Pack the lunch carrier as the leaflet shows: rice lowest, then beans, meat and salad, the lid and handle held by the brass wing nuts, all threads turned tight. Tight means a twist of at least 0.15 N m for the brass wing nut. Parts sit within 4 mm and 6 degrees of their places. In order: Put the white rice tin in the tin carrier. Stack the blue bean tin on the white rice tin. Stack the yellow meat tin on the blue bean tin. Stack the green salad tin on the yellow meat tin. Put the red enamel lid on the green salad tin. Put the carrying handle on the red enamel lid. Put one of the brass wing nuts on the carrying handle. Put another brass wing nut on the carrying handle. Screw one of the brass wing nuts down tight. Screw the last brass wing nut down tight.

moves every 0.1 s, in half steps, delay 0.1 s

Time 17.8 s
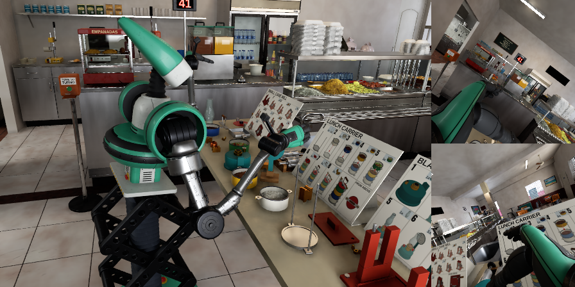C521 R578597554510533594593464502096t515488623i521606624m504606625r487607622l472604602e497645469 L486537661562517576573521435096t515512623i521394624m504394625r487393622l472396602e471618625

hold
R498492500e509484474 L498492498e509496484
R498474500e520450437 L495476497e518486458
R498456498502500498500e527418419 L495456497502500498500e521470439
R497446496e525406428 L497448496e518460435
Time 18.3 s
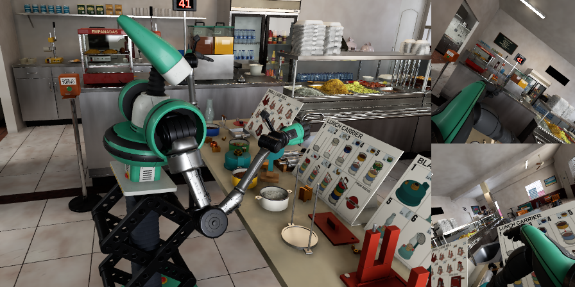C521 R578593554511533594593463502096t515488623i521606624m504606625r487607622l472604602e499641464 L486534661563517576573521435096t515512623i521394624m504394625r487393622l472396602e473617621

R498452498500500500500e520412443 L500450498500500500500e515458438
R500460500e514418455 L502460502e507462442
R502476502e509430464 L505476503e502476445
R502494502e507458474 L505494503e502494457
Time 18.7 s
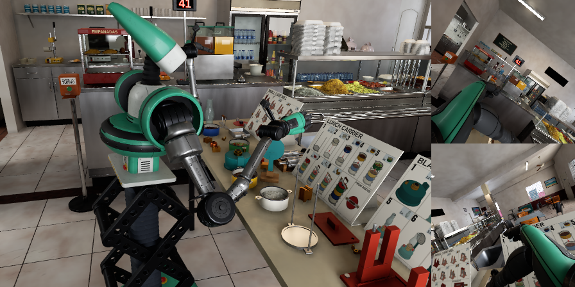C521 R577584554511532594593463502096t515488623i521606624m504606625r487607622l472604602e504622451 L486524660563517576573521435096t515512623i521394624m504394625r487393622l472396602e477608609

R502504500e504486489 Le504502477
hold
hold
hold
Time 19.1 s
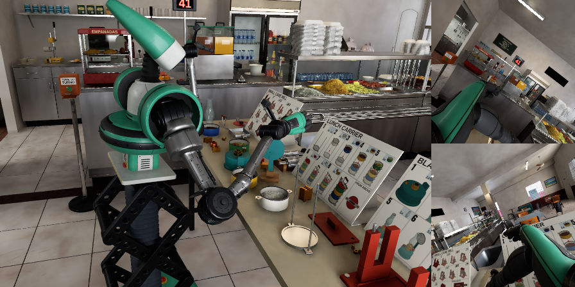C521 R578584554511533594593463502096t515488623i521606624m504606625r487607622l472604602e505617448 L486524661563517576573521435096t515512623i521394624m504394625r487393622l472396602e477607603

B500501498
B498507488
B496516473
B494525456
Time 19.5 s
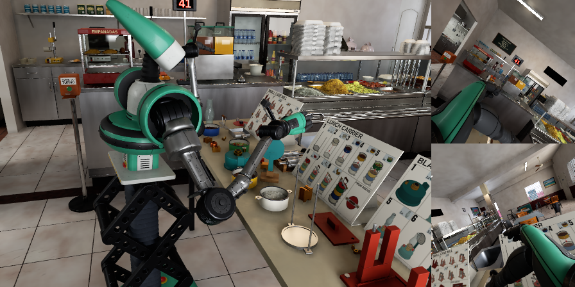C521 R578584552513532594593463500096t515488623i521606624m504606625r487607622l472604602e503617448 L489524660564517575572521434096t515512623i521394624m504394625r487393622l472396602e478607603

R493496507498500500500 B493533443
B491538433
B491542427
B491542426
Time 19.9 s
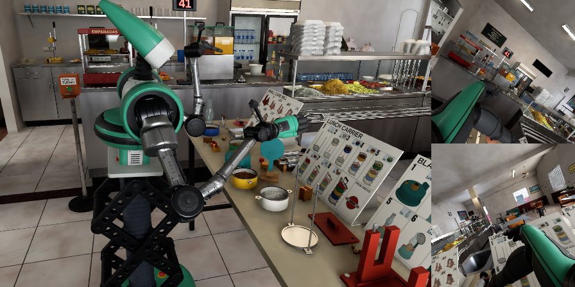C521 R570584540528533590592464485096t515488623i521606624m504606625r487607622l472604602e482617449 L500524662576517563560521423096t515512623i521394624m504394625r487393622l472396602e480607607

B492541429
B492536436
B494530447
B495522461
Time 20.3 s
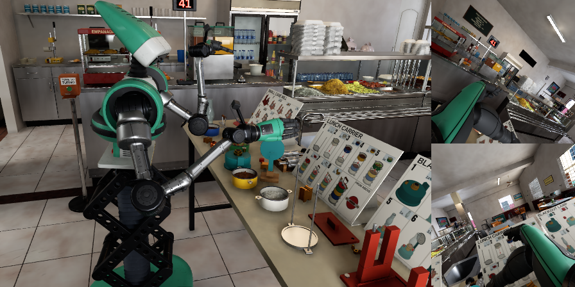C521 R560584528545533583587464467096t515488623i521606624m504606625r487607622l472604602e455617456 L515524662587517547544520412096t515512623i521394624m504394625r487393622l472396602e485607611

R501500496 L503498493 B497512478
hold
hold
hold
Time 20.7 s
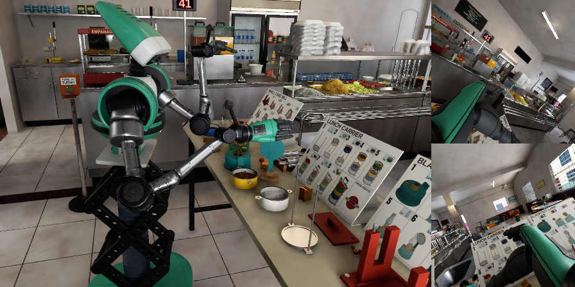C521 R556584525550533580585464462096t515488623i521606624m504606625r487607622l472604602e445617460 L519524660589517542539521410096t515512623i521394624m504394625r487393622l472396602e487607612

hold
hold
hold
Rt500497499i500504498m500501499
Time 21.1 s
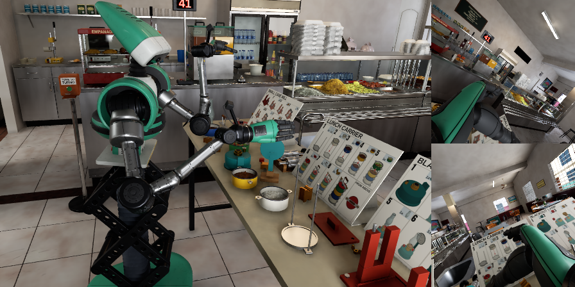C521 R557584525550533580585464462096t515488623i521606624m504606625r487607622l472604602e446617459 L519524660589517542539521410096t515512623i521394624m504394625r487393622l472396602e487607611

Rt499490495i500512494m500508496r500504498l500502499
Rt500482489i500519488m500514491r500508495l499507495
Rt500481486i500520486m500516489r500518488l499513490
Rt501486488i500515487m500515488r500519486l499515487
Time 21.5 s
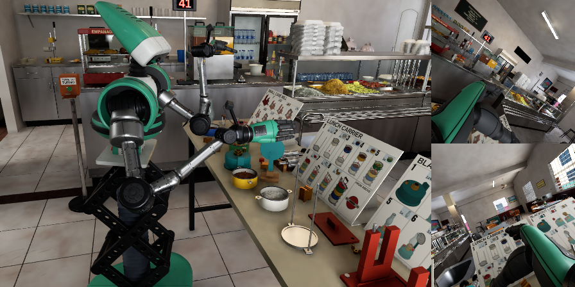C521 R557584524550533580585464462096t515474616i521619618m504616619r487612618l472608600e446617460 L519524660589517542539521410096t515512623i521394624m504394625r487393622l472396602e487607612

Rt502492493m500511492l498514486
Rt500497496m500507494r500508493
hold
Rm500501499l499503496
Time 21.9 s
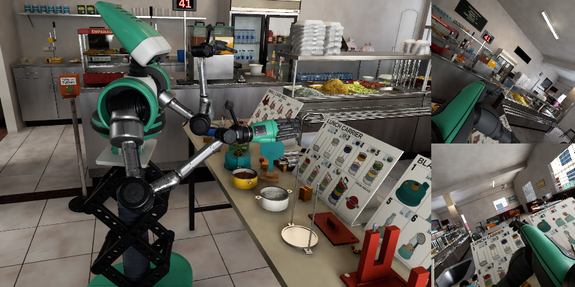C521 R557584525550533580585464462096t516464606i521630607m504630609r487630605l470622587e446617460 L519524660589517542539521410096t515512623i521394624m504394625r487393622l472396602e487607612

R498498502502500500500l499503496
R498492509511496502500
R496484519521492504500e506498501
R495476529532488506500e510498500
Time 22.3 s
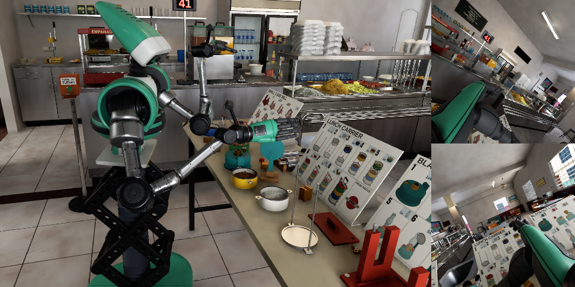C521 R556583526548530583586466462096t515464606i521630607m504630608r487631604l470623586e446617460 L519524660589517542539521410096t515512623i521394624m504394625r487393622l472396602e487607612

R493468536544482508500e513498502
R490458541557478511500e515500505
R486446543568474515500e520498506
R486440541577470520500e523498506
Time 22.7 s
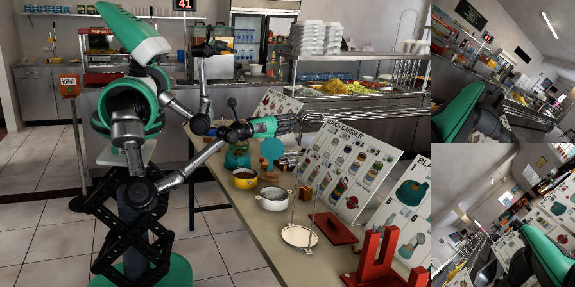C521 R554574534535502593593485465096t515464606i521630607m504630608r487631604l470623586e448617461 L519524660589517542539521410096t515512623i521394624m504394625r487393622l472396602e487607612

R486432535586464526500e526496507
R489430527596460532500e528496509
R493428518603456537500e530492508
R501432506608452544500e534492510
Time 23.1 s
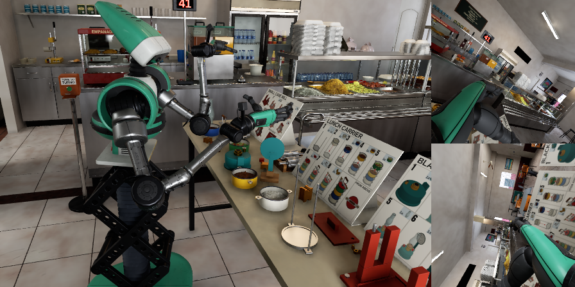C521 R551558540517448584598520492096t515464606i521630607m504630608r487631604l470623585e454616462 L519524660589517542539521410096t515512623i521394624m504394625r487393622l472396602e487607612

R513438493613448549500e536490509
R526454485618444555500e537488511
R539472478622444560500e539486511
R551492478622442564500e539486513
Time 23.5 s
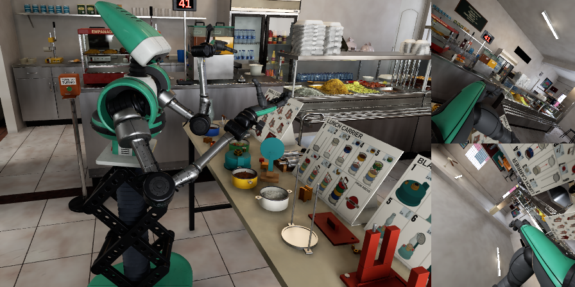C521 R555545537524407528578536552096t515464606i521630607m504630608r487631604l470624585e461614465 L519524660589517542539521410096t515512623i521394624m504394625r487393622l472396602e487607612

R563518478625444568500e539484513
R568540485625446570500e539480513
R570564495626452572500e539478513
R564584506624458574500e539476513
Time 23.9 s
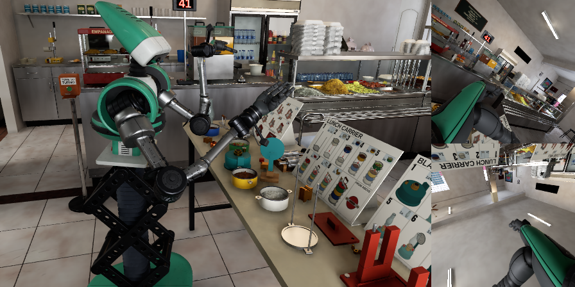C521 R567549531562426474542503591096t515464606i521630607m504630608r487631604l470624585e469611468 L519524660589517542539521410096t515512623i521394624m504394625r487393622l472396602e487607612

R556600516622468574500e539474511
R545612524618478573500e537472511
R532618528612490572500e535472512
R517620525605500569500e532470510
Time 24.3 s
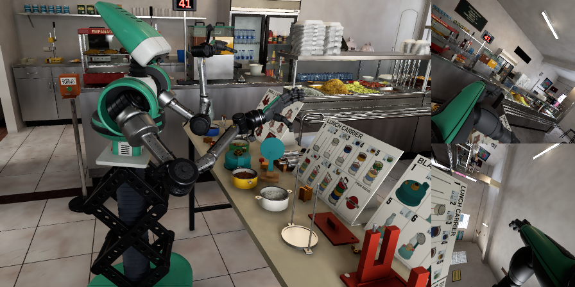C521 R581575534591512460539441570096t515464606i521630607m504630608r487631604l469624585e477606470 L519524660589517542539521410096t515512623i521394624m504394625r487393622l472396602e487607612

R503618516598514567500e528472509
R495612495590530564500e525470505
R486604470579544562500e521470502
R478596447566554559500e516474497
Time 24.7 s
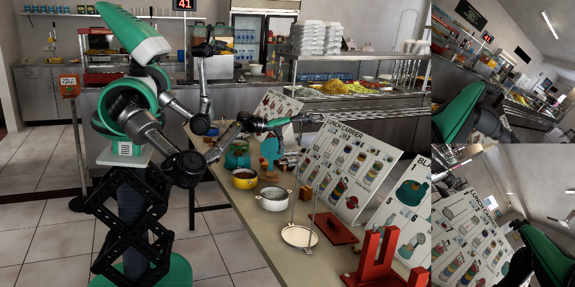C521 R581602536566572478575437517096t515464606i521630607m504630608r487631604l469624585e483600472 L519524660589517542539521410096t515512623i521394624m504394625r487393622l472396602e487607612

R468584441553558553500e511476494
R461570444544560547500e511478496
R458554449535558542500e509478496
R455542458527552536500e507482497
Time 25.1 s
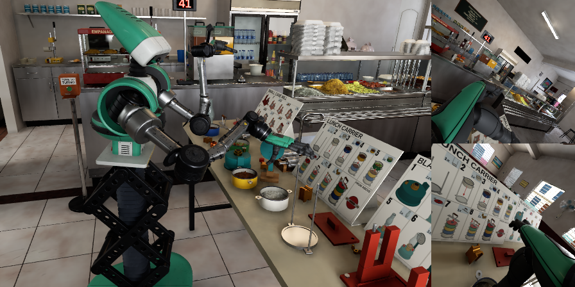C521 R573619525528596490588471464096t515464606i521630607m504630608r487631604l469624585e485596471 L519524660589517542539521410096t515512623i521394624m504394625r487393622l472396602e487607612

R459530465520546531500e507484497
R462524473513538526500e508486498
R469516477508530521500e506488499
R477508484505522513500e502492500
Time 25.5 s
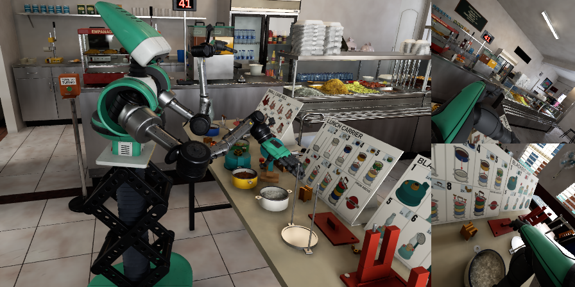C521 R563626518506600498576495435096t515464606i521630607m504630608r487631604l469624584e487592470 L519524660589517542539521410096t515512623i521394624m504394625r487393622l472396602e487607612

R484504489504516509500e502494500
hold
hold
hold
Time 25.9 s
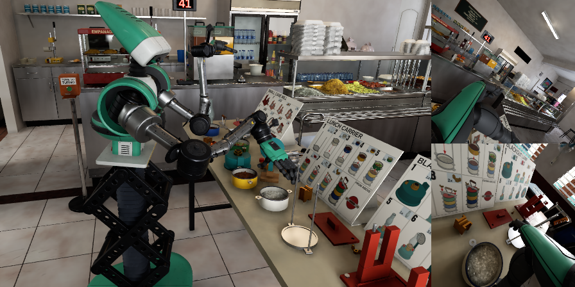C521 R560627516500600500570500428096t515464606i521630607m504630608r487631604l469624584e487591470 L519524660589517542539521410096t515512623i521394624m504394625r487393622l472396602e487607612

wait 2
R499514504t500504505i500494505m500495504r500495505l502495506
R500530508
R498544513i500494505m500495504r500495504l502495505
R500546512t500502503i500495504m500495504r500494504l501498503
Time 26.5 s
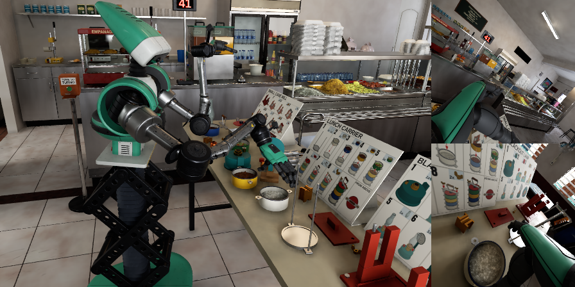C521 R560631517500600500570500428096t515467610i521625612m504626612r487627608l471620590e487592471 L519524660589517542539521410096t515512623i521394624m504394625r487393622l472396602e487607612

R500546510t500502503m500496504
R499542506t500503503r500497503
R498540502m500501500
R500540500t500503500i500496502m500499500r500493505l500495504
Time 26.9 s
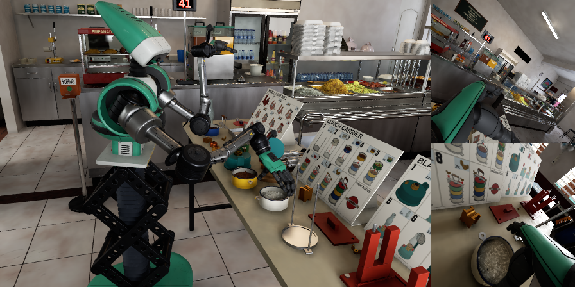C521 R560640519500600500570500428096t515471614i521621615m504622616r487622612l472617592e486596473 L519524660589517542539521410096t515512623i521394624m504394625r487393622l472396602e487607612

R500536500t500501499i500497502m500497502r500497502l500497503
R500532502t500504503i500495504m500494504r500494504l500495504
R500518500t500505503i500496503r500495503l500494505
Rt500505503i500494504m500495504l500496503
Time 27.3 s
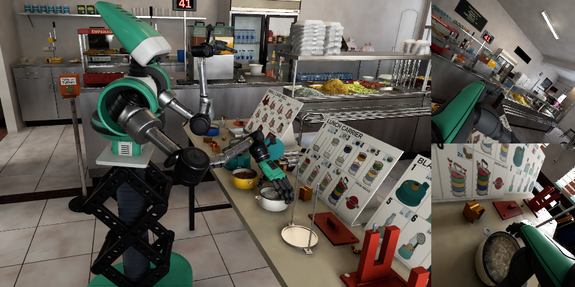C521 R560648519500600500570500429096t515475616i521617618m504618618r488617616l472611597e485599474 L519524660589517542539521410096t515512623i521394624m504394625r487393622l472396602e487607612

Ri500493504m500495504r500495503l500496503
Rt500502501m500495503r500496503l500495503
Rt500502501i500494503m500494503r500496503l500494504
Rt500503502i500499500m500494503r500495502
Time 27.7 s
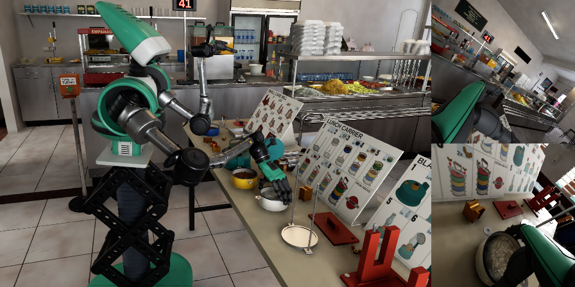C521 R560648519500600500570500428096t515480619i521611622m504612622r488611620l472605602e485599474 L519524660589517542539521410096t515512623i521394624m504394625r487393622l472396602e487607612

Rm500495503r500494501l500499501
Rt500504502m500495501r500494501l500498501
Rt500505503m500494501r500494500l500496502
Rt500503501i500499500m500498500r500499500l500501500
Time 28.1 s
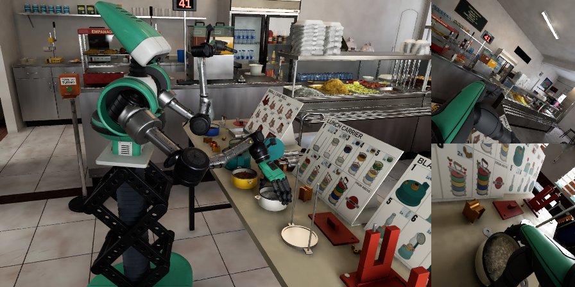C521 R560648519500600500570500428096t515483621i521610622m504607625r488604621l472600604e485599474 L519524660589517542539521410096t515512623i521394624m504394625r487393622l472396602e487607612

Rt500510503i500495502m500497501r500499500
Rt500518504i500492503m500495501
R500498500m500493501r500497501
R500482500t499516503i500493502m501491501r500495501e506488497
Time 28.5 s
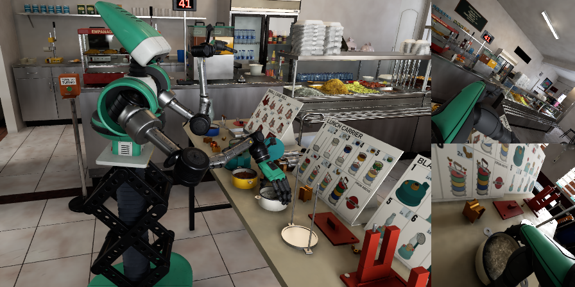C521 R560647519500600500570500429096t516486622i521608622m504608625r487605621l472602604e485599474 L519524660589517542539521410096t515512623i521394624m504394625r487393622l472396602e487607612

R500460500t498514503i500492503m501490501
R502438500500498500500
R500424498500492500500t497513502
R499406496500486500500
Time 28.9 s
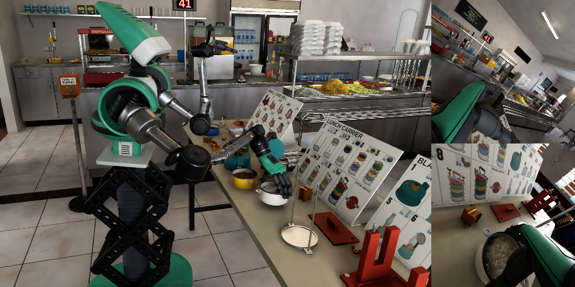C521 R560639519500600500571500429096t516487622i521608623m504608625r487605621l472602604e486596473 L519524660589517542539521410096t515512623i521394624m504394625r487393622l472396602e487607612

R501394494500478500500
R504386489500466500500e502452469
R505386485500458500500t497512502i499491502r501494502e495448462
R508388480500450500500e490450459
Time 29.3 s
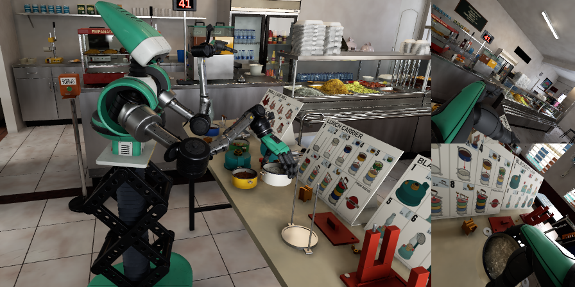C521 R561618517500600500583500444096t516488622i522609623m504608625r487605621l472602603e486589468 L519524660589517542539521410096t515512623i521394624m504394625r487393622l472396602e487607612

R510390476500446500500e487454462
R512398469500444500500e483458465
R516400464500444498500
R518408458500446498500
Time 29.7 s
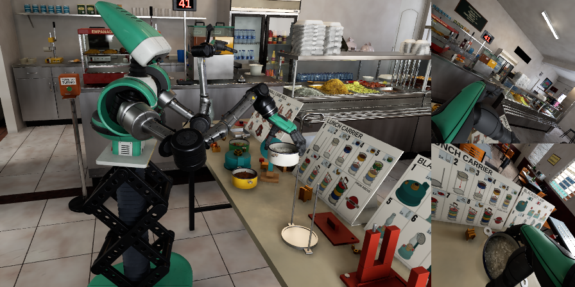C521 R564597512500600501598500479096t516487622i521607622m504608625r487605622l472602603e484579460 L519524660589517542539521410096t515512623i521394624m504394625r487393622l472396602e487607612

R519414450500446500500
R526422436500444500500
R532434425500444500500t496512502i499493502r501495501
R538458411500448498500
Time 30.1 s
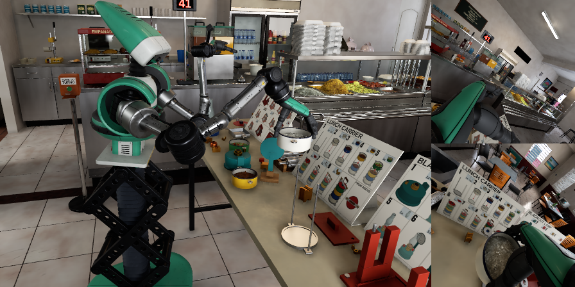C521 R569580501500600501598500518096t516487622i521607623m504608625r488605622l472602603e482573456 L519524660589517542539521410096t515512623i521394624m504394625r487393622l472396602e486607612

R541484407500452498500
R538518413498462498500
R533540426498472500500
R522546447498486500500
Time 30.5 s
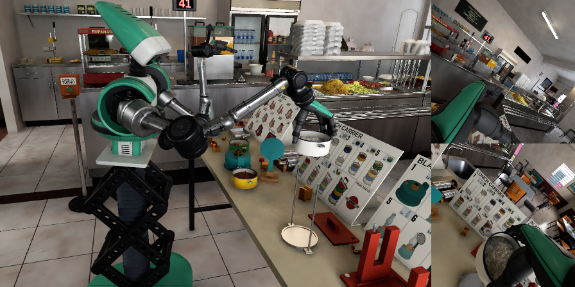C521 R577579483500600501588500547096t514487622i521607623m504608625r488605622l472602603e484569458 L519524660589517542539521410096t515512623i521394624m504394625r487393622l472396602e486607612

R514536467500494498500
R505518485
hold
R498496500
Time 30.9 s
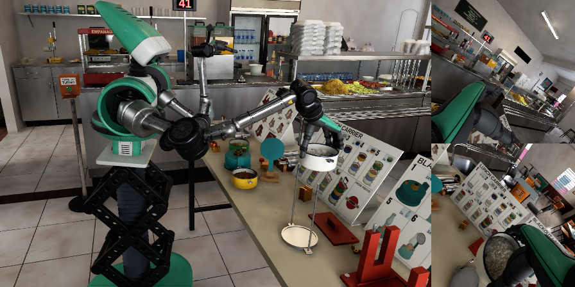C521 R580586476500600501586499552096t514487622i521607623m504608625r488605622l472602603e484571458 L519524660589517542539521410096t515512623i521394624m504394625r487393622l472396602e486607612

Rt498511502i499494502m501489501
R498498498
R488498488
R475500476
